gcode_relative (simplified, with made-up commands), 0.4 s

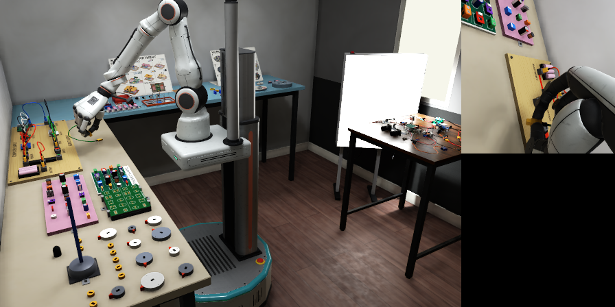R 487 -236 948, 26 -33 -91, 79 61 1, 0, tips 25 54 154, 30 77 157, 9 64 89, -14 61 79, -31 59 72. Base. Camera 621 1492 1516, -41 -82 -39, -89 45 -2

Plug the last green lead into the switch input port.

G91 G1 X27.2 Y-19.6 Z2.6 A-7.0 B-7.7 C-8.4 S0.0
